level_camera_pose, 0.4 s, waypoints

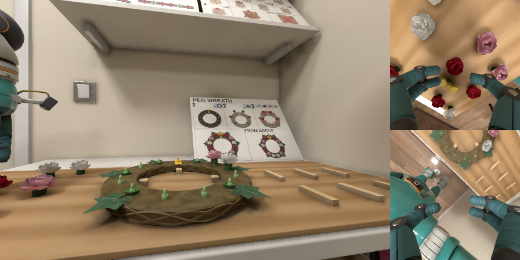R 108 -189 135, 0 100 -1, 59 1 81, 49, tips 0 -33 130, 12 32 131, -12 32 131. L -349 60 252, 0 100 0, 77 0 -64, 49, tips 0 34 130, 12 -32 131, -12 -32 131. Base. Head -9 0. Camera 980, 0 0 100, 100 0 0
R527453284500600499559501581049t500500500i500500500m500500500 L413515313500600500577500436049t500500500i500500500m500500500 B500500500 E500500

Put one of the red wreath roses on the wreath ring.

Rm500501500 L413520313500600500577500436048t500500501
